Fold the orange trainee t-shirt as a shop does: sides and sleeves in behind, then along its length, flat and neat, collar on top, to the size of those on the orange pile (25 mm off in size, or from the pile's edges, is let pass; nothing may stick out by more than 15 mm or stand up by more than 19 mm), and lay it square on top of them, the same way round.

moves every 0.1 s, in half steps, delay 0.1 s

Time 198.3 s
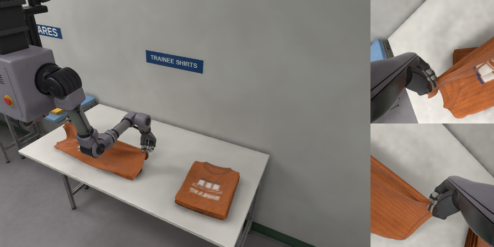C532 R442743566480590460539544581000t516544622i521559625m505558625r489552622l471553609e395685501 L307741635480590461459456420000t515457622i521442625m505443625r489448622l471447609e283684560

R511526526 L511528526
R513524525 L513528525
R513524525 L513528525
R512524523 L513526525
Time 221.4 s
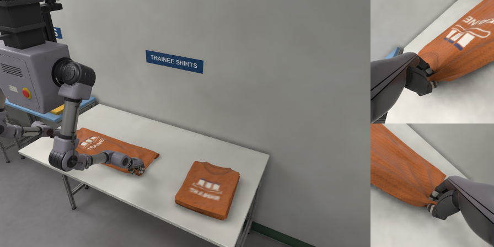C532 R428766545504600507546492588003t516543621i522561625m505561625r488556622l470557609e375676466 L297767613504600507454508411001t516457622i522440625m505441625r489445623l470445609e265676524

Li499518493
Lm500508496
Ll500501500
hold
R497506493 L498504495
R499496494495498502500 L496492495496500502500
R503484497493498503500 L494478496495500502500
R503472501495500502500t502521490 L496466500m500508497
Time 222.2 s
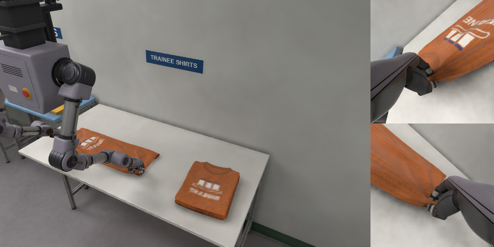C532 R429765544502600505545495589002t516543621i522561625m505561625r488556622l470557609e375676465 L296765612503600505454505411001t516457622i522440625m505441625r489445623l470446609e264676523

R502462504496500502500r500499500 L499458503496500502500
R501454502495500502500 L502454504495500502500
R504450505495500502500i499483494m500492497l500499500 L502452505495500502500t503476488
R505446506495500502500 L503448507495500504500
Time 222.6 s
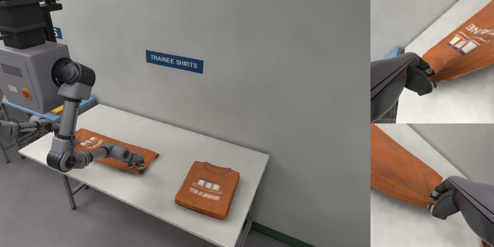C532 R429755545501600501546498589002t516544621i522561625m505560625r488556622l470557609e374675463 L296755613501600501454502411001t516457622i522440625m505442625r489445623l470446609e260673522

R504446509493500503500r500499500 L504444509494500505500
R506444513492500506500m500492497r500498500 L506442513493500503500
R507440516492500506500 L506440515491500504500
R507442516493500503500i499483494l500499500 L509442516491500504500
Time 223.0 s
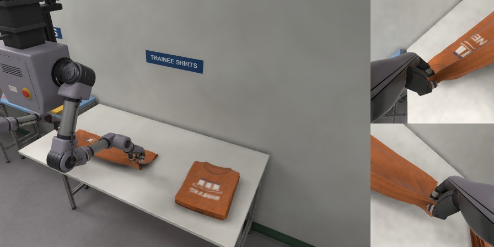C532 R430743547498600496546505589002t516543622i522560625m505560625r489555622l470556609e375675463 L297743615498600496455496411001t516457622i522440625m505442625r489445623l470446609e257673523

R510440517491500504500t503522489 L510440517491500504500
R511442519491500504500 L509442520491500504500
R511440519491500504500i499482493m500492497 L509442520491500504500
R510444522491500504500 L510444522491500504500
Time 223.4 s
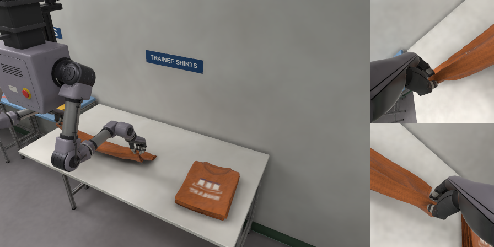C532 R432730550495599489545512588002t516543622i522560626m505560625r489555622l470555609e378678468 L299730619495599490455489412001t516457622i522440625m505442625r489445623l470446609e255674530

R512446523491500504500t503523489 L512446523491500504500
R513448525492500506500m500492496r500498499 L513446525493500503500
R513450525492498506500l500499500 L513450525493502503500
R513454525493498503500m500491496 L511454526493502503500
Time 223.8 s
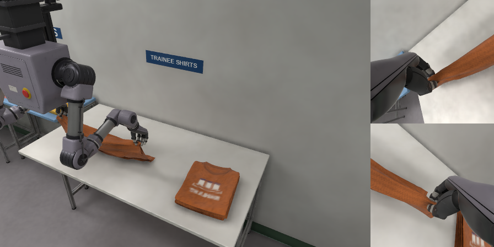C532 R434718555491598483545519588002t516543622i522560626m505559625r489554622l470555609e384682477 L302718623492598484455482413001t516457622i522440625m505442625r489445622l470446609e256677540

R514458527493500503500 L512456527493500503500
R511462526493500503500t503524488r500499500 L513460525493500503500
R512464523495500502500 L512466523493500503500
R511472519495500502500 L509472520495500504500
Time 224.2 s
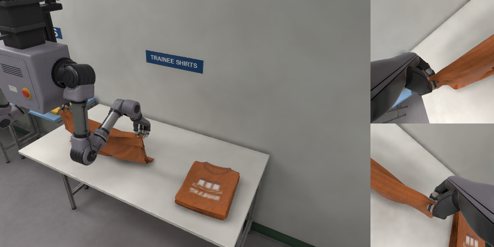C532 R437710560490597479544523587002t516543622i522560626m505559625r489554622l470554609e389685488 L304710629490597479455477414001t516457622i522441625m505442625r489445622l470446609e259680550

R509476516495500502500 L507476516495500502500
R505486511 L507486510496500502500
hold
L499500498
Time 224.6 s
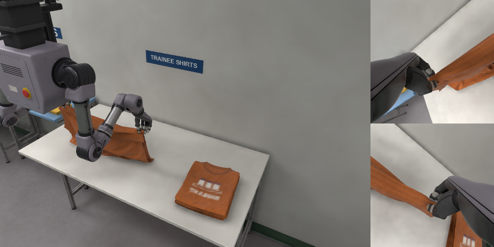C532 R438706562489597477544526586002t516543622i522560626m505559625r489554622l470554609e391686493 L305706631488597477456474414001t516457622i522441625m505442625r489445622l470446609e263681555

hold
hold
hold
hold
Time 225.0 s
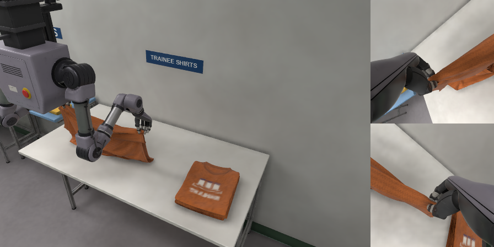C532 R438707562489597477544526586002t516543622i522560626m505559625r489554622l470554609e391686493 L305706631488597477456474414001t516457622i522441625m505442625r489445622l470446609e262681555

hold
hold
hold
hold
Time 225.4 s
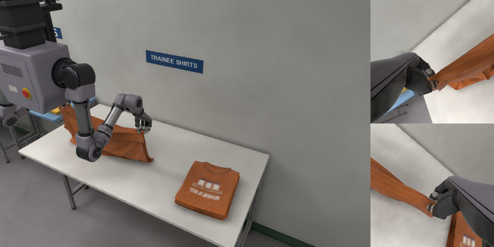C532 R438707562489597477544526586002t516543622i522560626m505559625r489554622l470554609e391686493 L305706631488597477456474414001t516457622i522441625m505442625r489445622l470446609e262681555

hold
hold
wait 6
B504500500
B516500500
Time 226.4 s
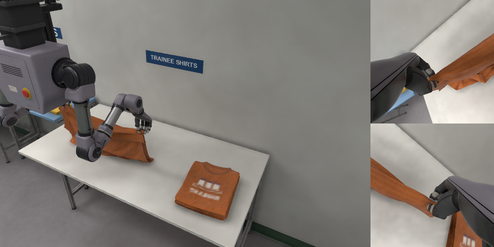C532 R438707562489597477544526586002t516543622i522560626m505559625r489554622l470554609e391686493 L305706631488597477456474414001t516457622i522441625m505442625r489445622l470446609e262681555

B532500500
B545500500
B551500500
B550500500
